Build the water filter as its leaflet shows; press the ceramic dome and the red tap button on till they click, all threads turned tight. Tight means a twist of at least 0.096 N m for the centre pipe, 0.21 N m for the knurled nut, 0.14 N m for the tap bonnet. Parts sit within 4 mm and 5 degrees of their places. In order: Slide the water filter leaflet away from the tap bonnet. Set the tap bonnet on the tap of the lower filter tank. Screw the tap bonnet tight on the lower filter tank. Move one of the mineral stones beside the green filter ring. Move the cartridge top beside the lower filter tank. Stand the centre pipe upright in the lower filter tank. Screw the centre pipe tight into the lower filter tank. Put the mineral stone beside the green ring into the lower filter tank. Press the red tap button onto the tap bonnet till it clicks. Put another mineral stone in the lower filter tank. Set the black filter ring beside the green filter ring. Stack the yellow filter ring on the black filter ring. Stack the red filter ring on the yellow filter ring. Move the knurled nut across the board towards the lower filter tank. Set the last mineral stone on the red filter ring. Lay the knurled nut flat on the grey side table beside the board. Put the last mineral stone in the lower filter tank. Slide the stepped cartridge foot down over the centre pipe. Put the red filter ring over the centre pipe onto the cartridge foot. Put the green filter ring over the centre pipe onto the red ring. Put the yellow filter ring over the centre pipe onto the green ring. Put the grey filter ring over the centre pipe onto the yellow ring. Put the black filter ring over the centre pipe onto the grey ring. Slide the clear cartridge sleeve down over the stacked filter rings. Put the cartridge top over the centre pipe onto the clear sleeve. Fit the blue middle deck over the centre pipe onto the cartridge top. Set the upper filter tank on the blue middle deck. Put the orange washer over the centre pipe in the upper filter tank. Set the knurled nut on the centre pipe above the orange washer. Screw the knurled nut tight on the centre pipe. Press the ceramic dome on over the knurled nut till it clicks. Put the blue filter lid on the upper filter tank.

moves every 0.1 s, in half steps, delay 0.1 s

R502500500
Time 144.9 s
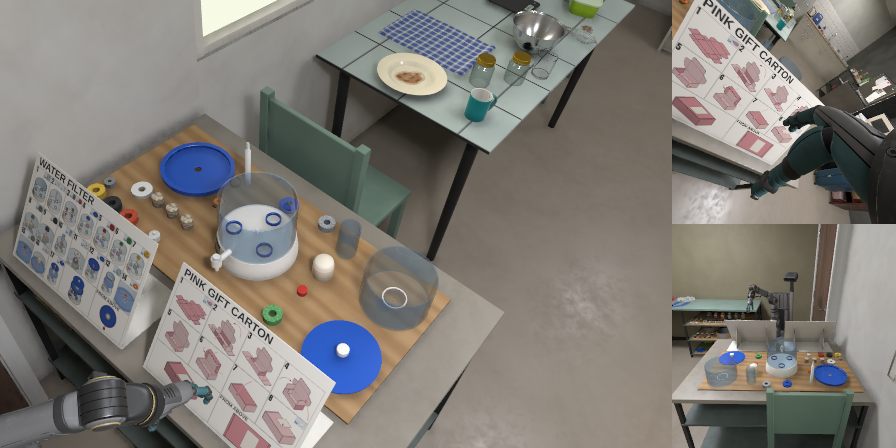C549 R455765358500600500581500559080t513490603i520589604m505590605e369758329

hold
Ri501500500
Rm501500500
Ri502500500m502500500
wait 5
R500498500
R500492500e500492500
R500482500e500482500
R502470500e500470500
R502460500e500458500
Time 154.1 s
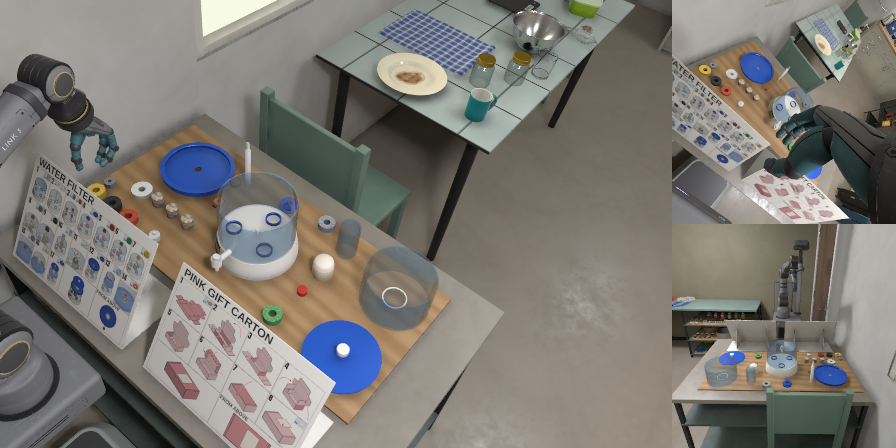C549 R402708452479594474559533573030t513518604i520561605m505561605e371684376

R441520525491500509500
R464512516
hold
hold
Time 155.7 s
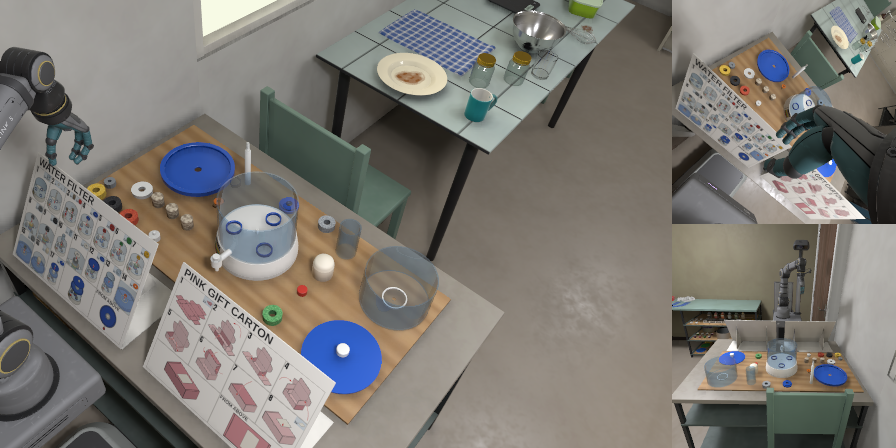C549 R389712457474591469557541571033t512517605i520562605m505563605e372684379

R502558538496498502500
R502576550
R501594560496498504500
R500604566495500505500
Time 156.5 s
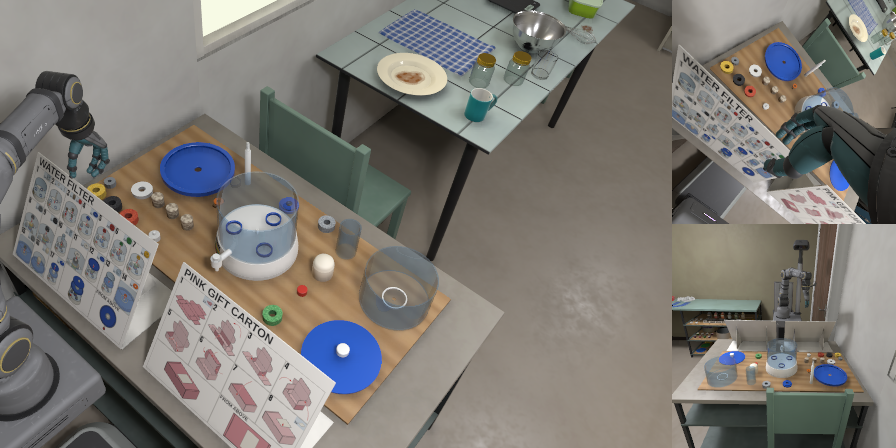C549 R389738474471589464555546569033t512517605i520562605m505563605e377685392

R500608568496498502500
R500602564496500502500
R501588556496500502500
R499574544
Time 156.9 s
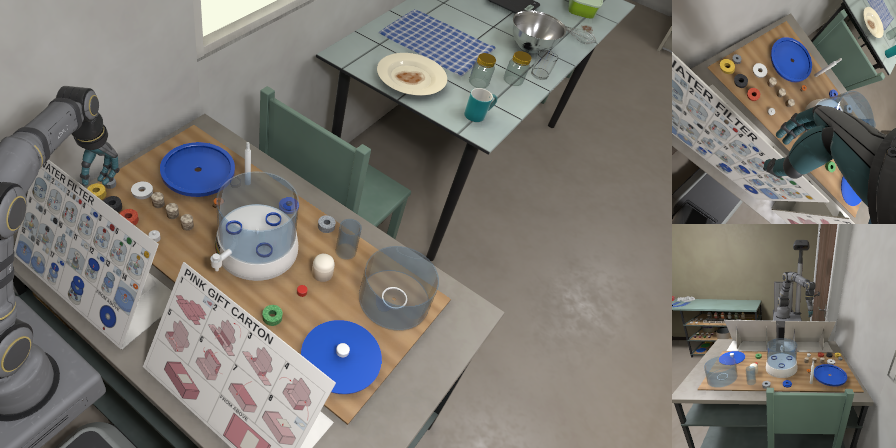C549 R389754484470587461554549569033t512517605i520562605m505563605e382690404

R496564521
R490558499
R486556482
R483554476
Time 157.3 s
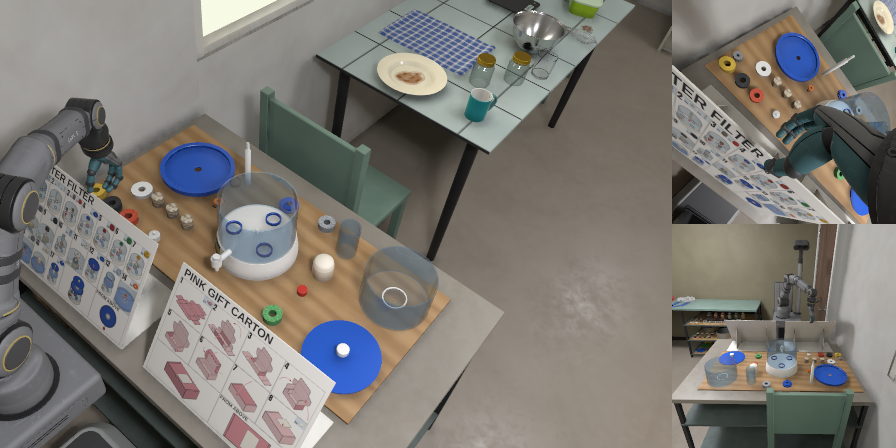C549 R388765488470586460553550568033t512517605i520562605m505563605e383693411

R485546478
R490534481
R495520489500500502500
R497510494
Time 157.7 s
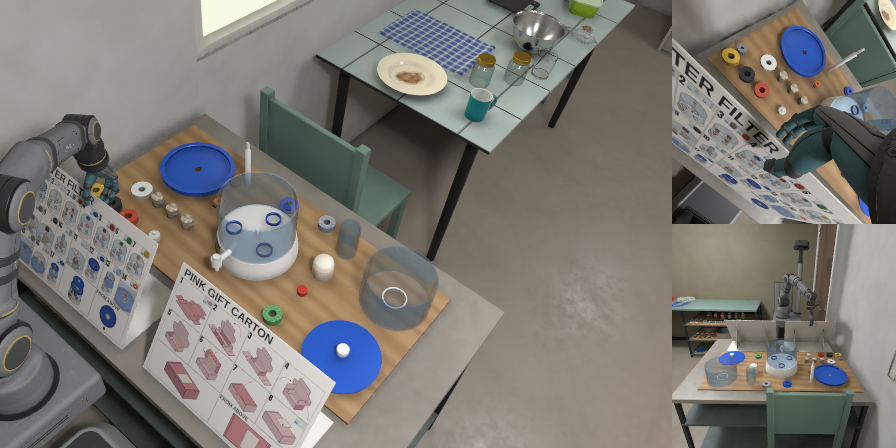C549 R386772485470587460553550568033t512517605i520562605m505563605e383693410

hold
hold
hold
Rt500504500i500498500m500497500
Rt500507500i500496500m500495500
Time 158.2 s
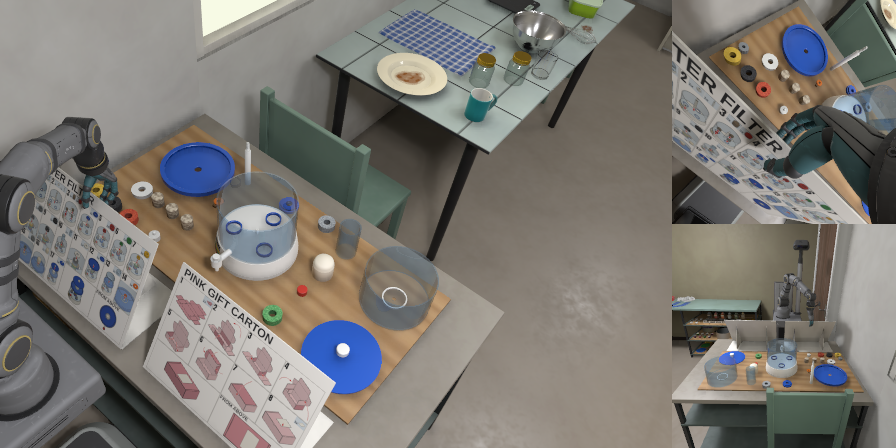C549 R385773484469586460553550568033t512517605i520562605m505563605e383692410

Ri500496500m500495500
Rt500506500i500496500m500495500
Rt500505500i500496500m500495500
Rt500506500i500496500m500495500
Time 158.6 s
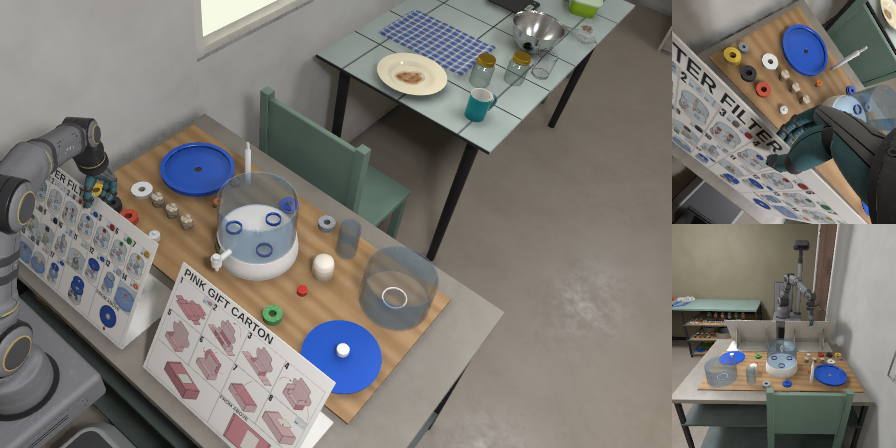C549 R385773484469586460553550568021t513523605i520558605m505557605e383692410

Rt500506500i500496500m500495500
Rt500506500i500495500m500495500
Rt500506500i500495500m500495500
Rt500501499i500495500m500495500
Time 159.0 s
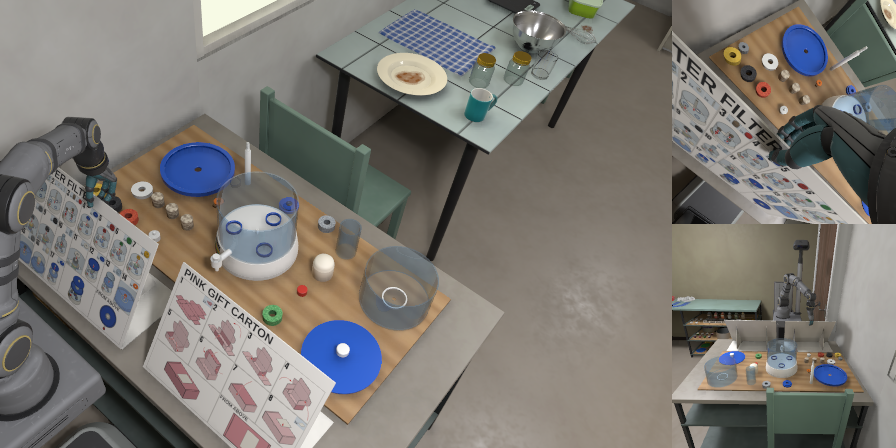C549 R385773484469586460553550568008t513530605i520552605m505550606e383692410

Ri500495500m500494500
Ri500495500m500494500
Ri500495500
R497500494i500496500m500499500
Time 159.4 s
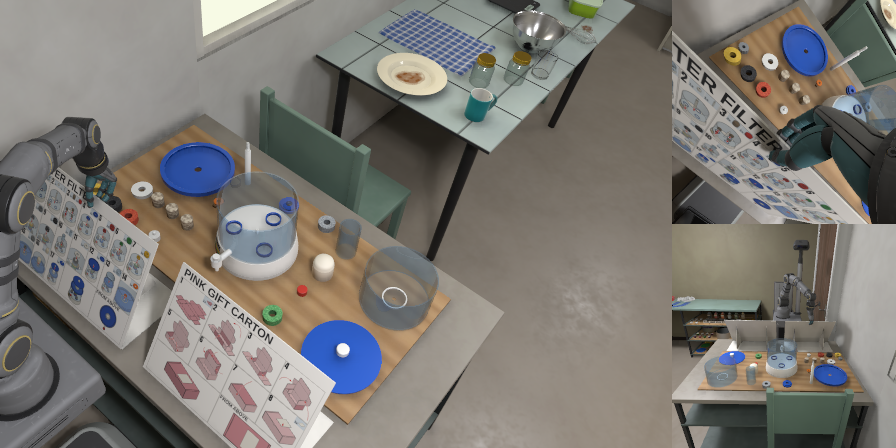C549 R385773484469586460553550568003t513530605i520546606m505544606e383692410

R493498489t500505499i499499499m500498498
R488498481t501508498i499499499m500497498
R483498476
R481500472i500498499m500495498
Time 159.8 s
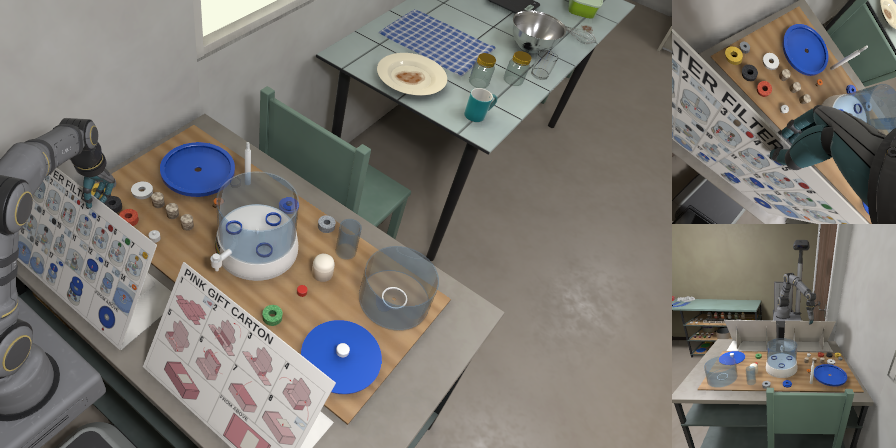C549 R384773483469586461553550568000t513532604i519544605m506544605e382692409

R480500470i500497499
R480500470m499495498
R483500472
R485498478
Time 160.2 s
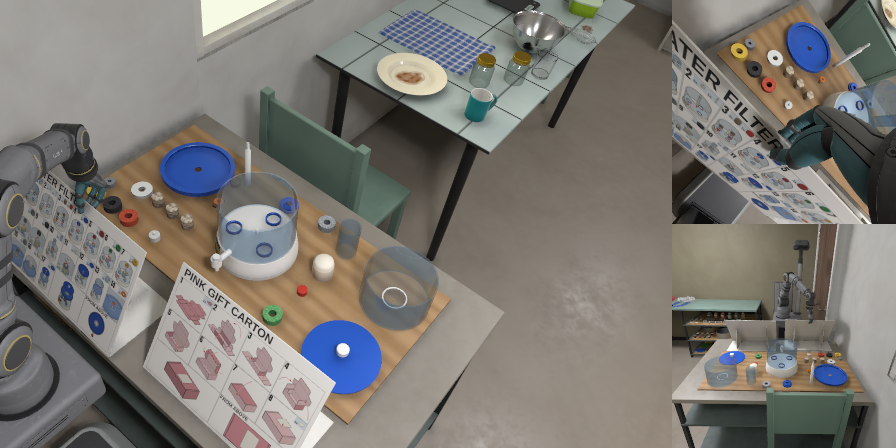C549 R381773479469587461553550569000t513532604i520544605m506543606e380690405

R488500481
hold
hold
hold
